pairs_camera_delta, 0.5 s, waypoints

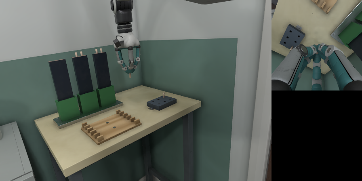R -26 -89 789, 11 95 31, -33 -26 91, 2, tips 0 -8 147, 8 -2 148, 6 8 147, -6 8 147, -8 -2 148. Base. Camera 337, -10 -95 -31

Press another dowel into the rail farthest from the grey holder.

position x=-118 y=-39 z=-40 rotation rx=-0.2 ry=-0.1 rz=+0.2 grip=+6 thumb thumb_x=+0 thumb_y=+17 thumb_z=-11 index index_x=-25 index_y=+8 index_z=-19 middle middle_x=-14 middle_y=-18 middle_z=-15 ring ring_x=+14 ring_y=-20 ring_z=-17 little little_x=+25 little_y=+7 little_z=-19 | base forward=+0 left=+0 turn_left=+0.0
